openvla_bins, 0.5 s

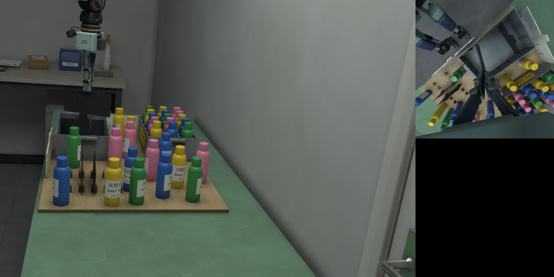R -410 -181 1723, -11 96 27, 17 -25 95, 2. Base. Camera 609, 11 -95 -28

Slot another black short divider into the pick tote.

105 123 189 134 64 109 0 128 128 128
